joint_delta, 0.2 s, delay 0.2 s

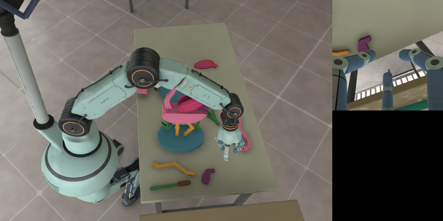R joints 53 36 83 -11 50 53, 287 -520 156, -16 -26 -95, -13 -95 28, 44, tips 0 -30 147, 26 15 147, -26 15 147. Torso joints 187. Base. Camera -233 -626 1201, 41 36 -84, 64 -77 -1

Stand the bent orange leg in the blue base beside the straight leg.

R541488565577460563501t500501500i499500500m500500500
